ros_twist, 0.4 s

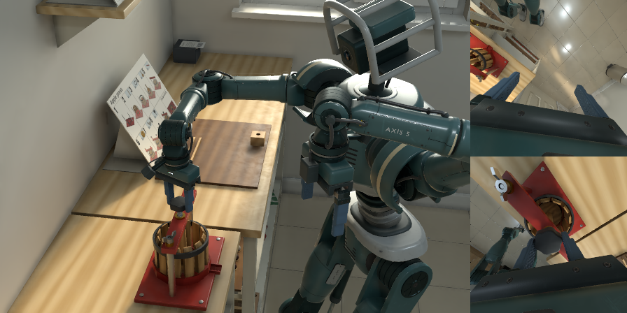R 481 -135 224, -3 1 -100, 56 -83 -2, 50. L 334 319 479, 0 0 -100, 0 100 0, 110. Base. Camera 819 1122 1158, -31 -80 -52, -93 36 1

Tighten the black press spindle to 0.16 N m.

right_twist: {linear: {x: -0.001, y: 0.000, z: -0.001}, angular: {x: 0.00, y: 0.00, z: 0.17}}
right_gripper: {position: 0.041}
left_twist: {linear: {x: 0.000, y: 0.000, z: 0.000}, angular: {x: 0.00, y: 0.00, z: 0.00}}
left_gripper: {position: 0.110}
cmd_vel: {linear: {x: 0.000, y: 0.000}, angular: {z: 0.000}}
